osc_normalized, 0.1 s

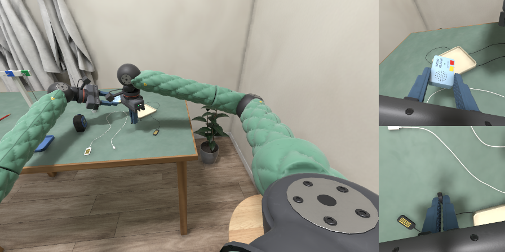R 768 -314 54, 10 5 -99, 99 9 10, 6. L 933 -301 103, -11 -91 -39, -81 31 -50, 39. Camera 129 -65 457, 61 -56 -56, -68 -73 0

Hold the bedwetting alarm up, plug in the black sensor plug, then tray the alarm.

[0.019, 0.004, 0.004, 0.019, -0.023, -0.107, 0.99, 0.000, 0.000, 0.000, 0.000, 0.000, 0.000, 0.47]
